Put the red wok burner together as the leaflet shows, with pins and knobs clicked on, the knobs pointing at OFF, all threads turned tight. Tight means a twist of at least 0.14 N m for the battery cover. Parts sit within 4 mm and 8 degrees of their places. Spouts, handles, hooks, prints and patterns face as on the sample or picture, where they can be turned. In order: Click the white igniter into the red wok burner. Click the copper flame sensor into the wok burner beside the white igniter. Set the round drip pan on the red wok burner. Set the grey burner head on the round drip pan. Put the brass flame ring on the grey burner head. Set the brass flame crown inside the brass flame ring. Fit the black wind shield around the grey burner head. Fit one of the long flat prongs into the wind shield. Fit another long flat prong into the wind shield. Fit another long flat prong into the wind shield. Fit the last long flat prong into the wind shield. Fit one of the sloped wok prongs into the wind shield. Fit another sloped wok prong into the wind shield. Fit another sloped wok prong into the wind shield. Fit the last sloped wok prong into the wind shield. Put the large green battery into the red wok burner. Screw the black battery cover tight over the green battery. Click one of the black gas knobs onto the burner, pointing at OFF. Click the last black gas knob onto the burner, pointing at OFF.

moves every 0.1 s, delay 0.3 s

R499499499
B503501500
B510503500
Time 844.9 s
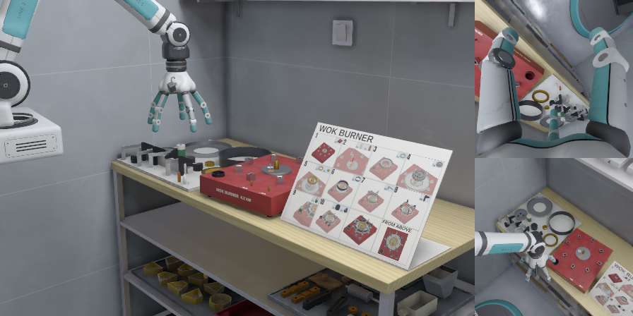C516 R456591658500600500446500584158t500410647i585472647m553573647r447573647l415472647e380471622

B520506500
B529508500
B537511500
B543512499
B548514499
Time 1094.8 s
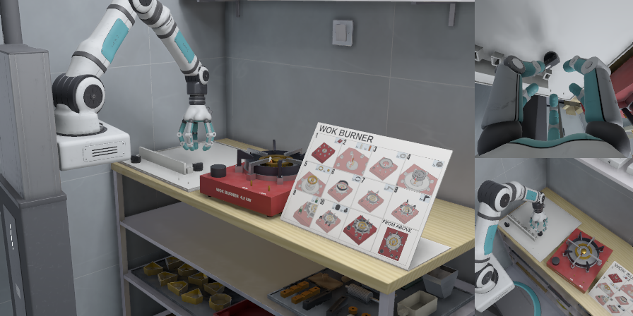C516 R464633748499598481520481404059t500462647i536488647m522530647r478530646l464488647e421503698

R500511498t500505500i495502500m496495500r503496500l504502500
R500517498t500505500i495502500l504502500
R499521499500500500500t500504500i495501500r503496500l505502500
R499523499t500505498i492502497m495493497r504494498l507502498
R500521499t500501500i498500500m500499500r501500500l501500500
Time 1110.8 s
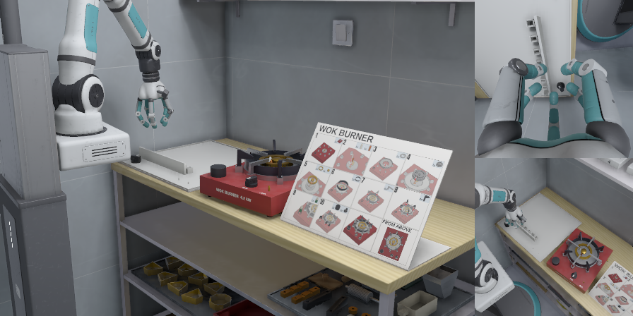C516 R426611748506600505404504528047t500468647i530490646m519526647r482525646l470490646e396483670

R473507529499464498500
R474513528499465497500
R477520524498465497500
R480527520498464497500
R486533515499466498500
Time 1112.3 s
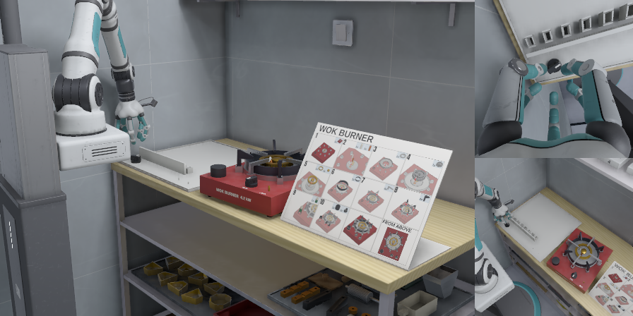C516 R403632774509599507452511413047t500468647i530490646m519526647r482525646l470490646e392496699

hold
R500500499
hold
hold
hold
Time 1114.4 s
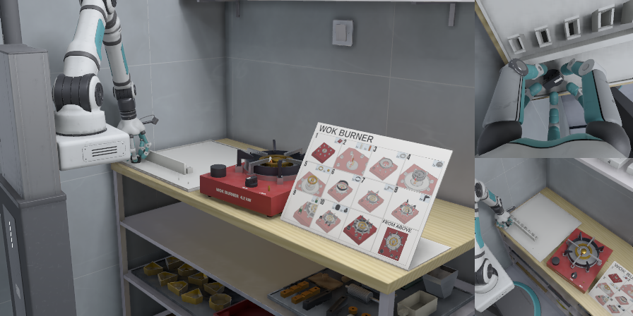C516 R403649774509599507453510412047t500469646i530490646m519526647r482525646l470490646e393504710

R501499499498500503500m497496500
R501500499497500503500t500504500i496501500m497496500r503496500l504501500
R500499500497500503500t500505500i496501500m497496500r503496500l504501500
R500499500497500504500i496501500m497496500r503496500l504501500
R501499500498500504500t500504500i501500500m497496500r503496500l499500500
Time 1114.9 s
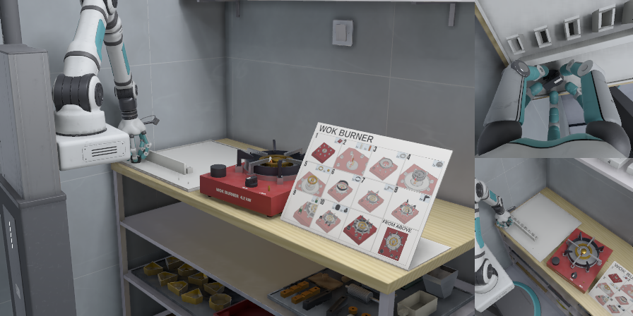C516 R403649774505600505453507412039t500473646i527491646m516522647r484522647l473491646e394505711

Rt500504500m496495500r503496500l499500500
R500499498499500501500t500504501i501499500r503496500
Rt500504500m496495500r503496500
Rt500505500m496495500r503496500
Rt500506500m496495500r503496500
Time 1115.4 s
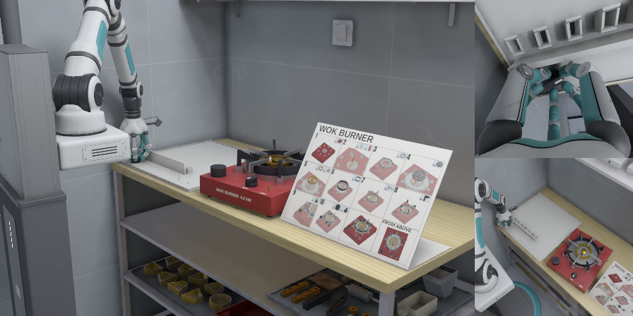C516 R403649774500600501453501412025t500479646i527492646m512517647r488517647l473492647e395506712

Rt500505500m496495499r503495500
Rt500500499m499499499r503495500
Rt500506497i493502498m495492495r504494496l507502497
Rt500514492i482506492m489483488r511485488l518506491
Rt500522487i473509485m484476480r515479480l527509484
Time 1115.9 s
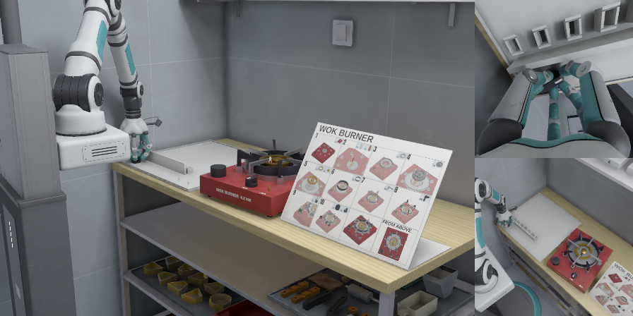C516 R403649774500600500453500412015t500484648i527491647m508512648r491513648l473492647e395506712

Rt500522485i473509483m484476479r516478479l528508483
Rr514478481
Ri474508484m485477480l526506485
R500498499t500521486i474507484
R500490499
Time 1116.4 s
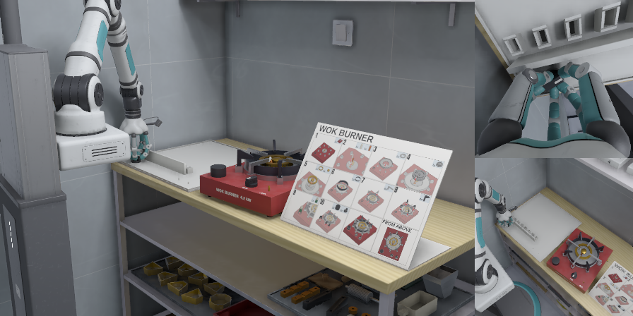C516 R403649774500600500453500412009t500485646i524493646m506510646r494510645l476494645e395506712

R500479499
R500466499
R501455498500501500500m486477481r513479482l527505485
R505445493500507500500
R511441486500513500500
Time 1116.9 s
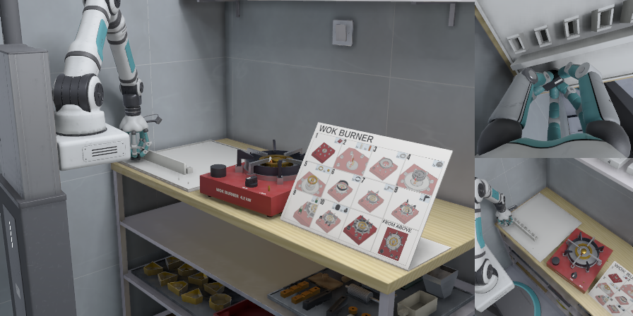C516 R403644774500600500453500412009t500485646i524493646m506510646r494510645l476493645e395502707

R521447475499517500500
R531458465499520500500i473506484m487476481
R539474456499520500500
R544487451499520500500
R545496450499520499500
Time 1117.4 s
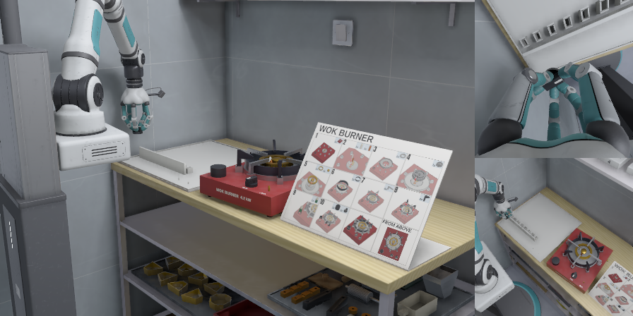C516 R410616767500600500436500423009t500485646i524493646m506510646r494510645l476493645e395488686

R546499450500520499500
R546500449500520499500t500522486m488477482r512479483
R546500449499520499500
R545500449499520499500
R546500449499520499500
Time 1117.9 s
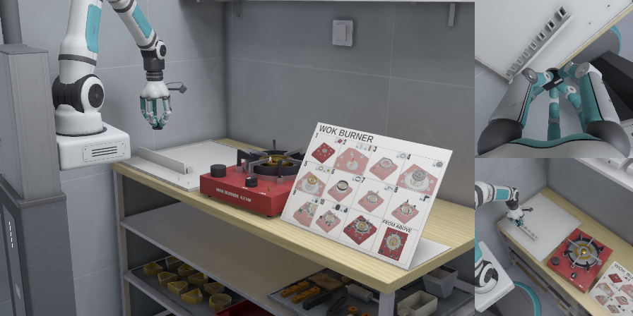C516 R434611741500600500412500452009t500485646i524492646m506510646r494510645l476493645e398483669

R546500449499519499500
R546500449499519499500i473506483r511479483l528504484
R546500449499520499500
R546500449499520499500
R546501449500520499500
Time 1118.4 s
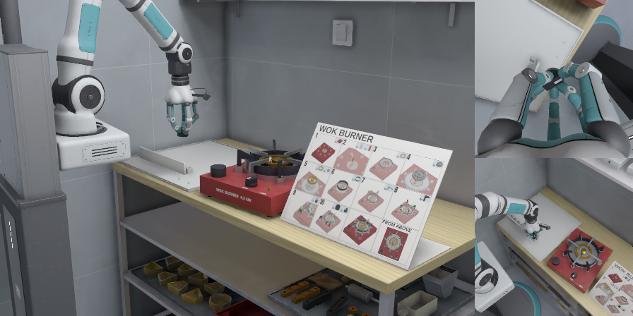C516 R458611714500600500401500487009t500485646i524492646m506510646r493510645l476493645e401482661

R547501449500520499500
R547500448499520499500m489477483r511479484
R546500448499520499500
R546500449499520499500
R547500449499520499500
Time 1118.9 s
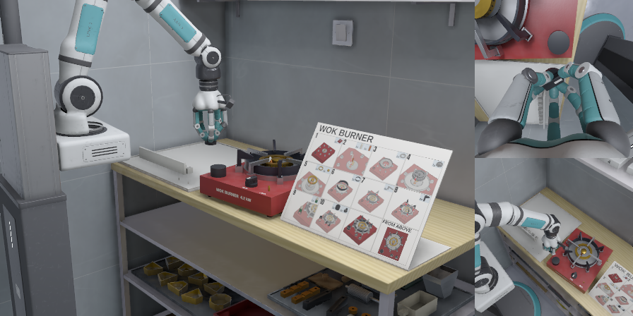C516 R482611687500600500403500524009t500485646i524492646m506510646r493510645l476492645e410484658

R547501449499520499500
R546502449499519499500t500523485i472505483m490477483r511480484
R545507451499518499500
R541513454500516498500
R527526469500509499500
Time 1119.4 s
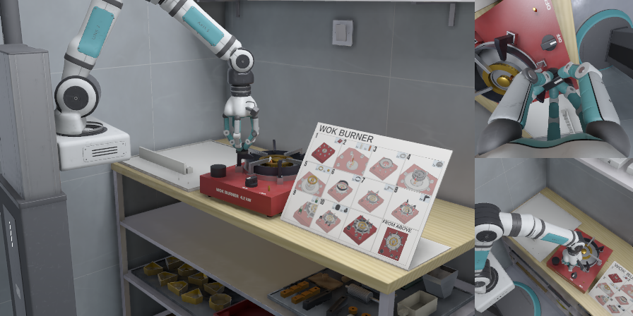C516 R507611660500600499419501558009t500485646i524492646m506510646r493510645l476492645e426489652

R512535486499503499500
R504533497m491478484r510480485
R500523500
R499511500
hold
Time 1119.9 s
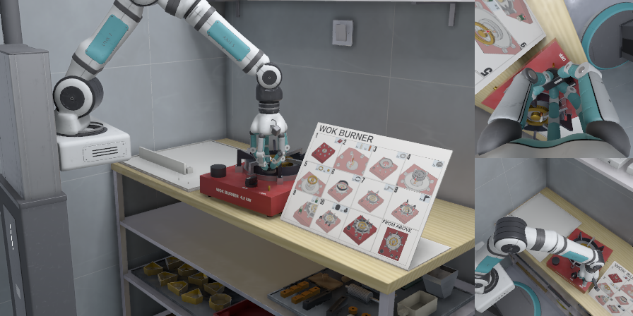C516 R522623644501600499431501572009t500485646i524492646m506509646r493510645l476493645e441499648

hold
R499499500
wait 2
R498500501
Rt500523484i471505482m492478485r509480486l528504483
R499499500
